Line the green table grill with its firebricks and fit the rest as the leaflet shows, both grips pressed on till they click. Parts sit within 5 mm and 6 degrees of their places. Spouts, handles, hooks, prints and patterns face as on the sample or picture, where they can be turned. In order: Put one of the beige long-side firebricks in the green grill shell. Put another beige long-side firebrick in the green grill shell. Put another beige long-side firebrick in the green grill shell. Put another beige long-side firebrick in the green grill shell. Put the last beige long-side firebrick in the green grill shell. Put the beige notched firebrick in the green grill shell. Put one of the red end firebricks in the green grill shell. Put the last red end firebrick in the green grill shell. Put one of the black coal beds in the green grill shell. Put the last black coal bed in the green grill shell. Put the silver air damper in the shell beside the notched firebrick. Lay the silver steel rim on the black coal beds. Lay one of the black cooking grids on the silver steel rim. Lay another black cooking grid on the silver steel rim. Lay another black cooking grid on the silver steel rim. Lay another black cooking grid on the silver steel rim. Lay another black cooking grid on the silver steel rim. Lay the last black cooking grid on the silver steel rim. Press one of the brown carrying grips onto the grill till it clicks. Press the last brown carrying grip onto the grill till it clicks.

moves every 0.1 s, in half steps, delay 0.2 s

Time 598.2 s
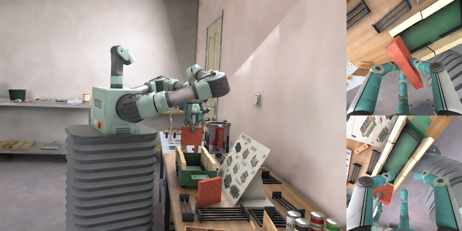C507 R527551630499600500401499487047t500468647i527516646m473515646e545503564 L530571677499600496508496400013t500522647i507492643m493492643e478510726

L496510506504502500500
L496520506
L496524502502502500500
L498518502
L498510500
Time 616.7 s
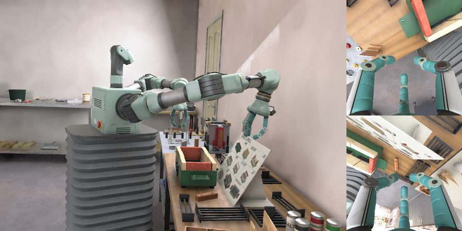C507 R585553559475597500505501400028t500478646i519511647m481511646e535505531 L513569701500600501507501400047t500532646i527484647m473484646e456507744

R540478346501500470500
R527498349501500470500
R516530377499500476500
R508560414499500484500
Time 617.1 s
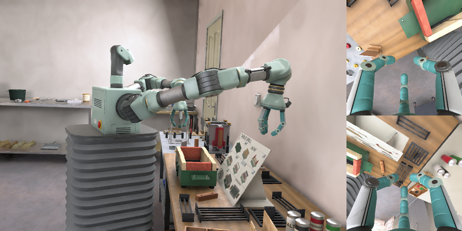C507 R595547537490599501505501400028t500478647i519511647m481511647e533502529 L512569701500600501507501400047t500532646i527484647m473484646e456507744

R504584454
R501596480
R498602494
R496602500500500498500
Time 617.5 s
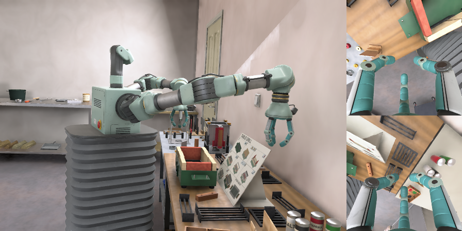C507 R598556523498600501505501400029t500478647i519511647m480511647e529508520 L512569701500600501507501400047t500532646i527484647m473484646e456507744

R494602502
R494602500500500498500
R496600502
R496602500
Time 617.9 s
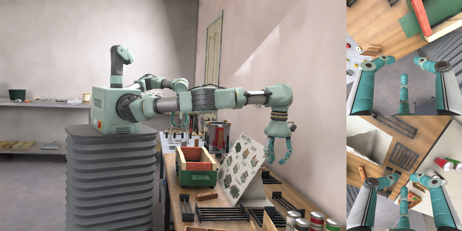C507 R598572523499600500505500400029t500478647i519511647m480511647e528517516 L512569701500600501507501400047t500532646i527484647m473484646e456507744

R496600502
R496600500
R496590500
R496576500
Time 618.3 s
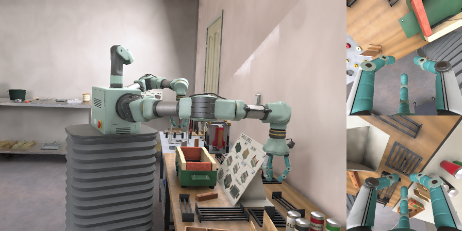C507 R598589523499600500505500400029t500478647i519511647m480511647e528524514 L512569701500600501507501400047t500532646i527484647m473484646e456507744

R496550502
hold
hold
hold
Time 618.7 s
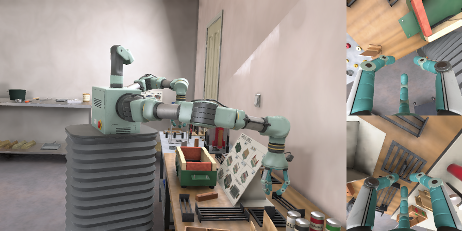C507 R598601522499600500505500400029t500478647i519511647m480511647e529529514 L513569701500600501507501400047t500532646i527484647m473484646e456507744

hold
hold
R496514500
R496534500500498498500
R496552500
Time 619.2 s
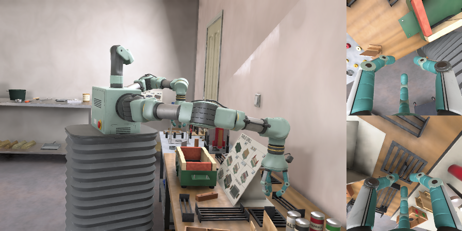C507 R598601523499600500505500400029t500478647i519511647m480511647e529530514 L512569701500600501507501400047t500532646i527484647m473484646e456507744

R496560500
R496562500
R496558500
R496548500
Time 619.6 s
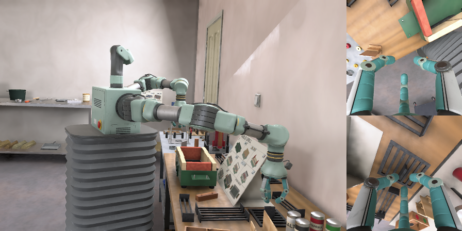C507 R598609523500600500506500400029t500478647i519511647m480511647e529532515 L512569701500600501507501400047t500532646i527484647m473484646e456507744

R496538500
R496524500
hold
hold
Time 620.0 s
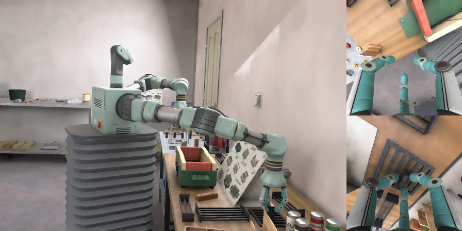C507 R598617522500600500506500400029t500478647i519511647m480511647e530536516 L513569701500600501507501400047t500532646i527484647m473484646e456507744

Rt500505500i496498500m504498500
Rt500506500
Rt500506500i496497500m504498500
Rt500506500i496497500m504498500
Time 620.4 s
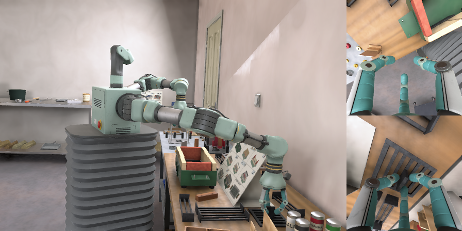C507 R598619522500600500506500400025t500480647i518510647m482510647e530537516 L512569701500600501507501400047t500532646i527484647m473484646e456507744

Rt500506500i496497500m504498500
Rt500501500i495498500m504498500
Rt500499499i495497500m505497500
Ri495496499m500499500
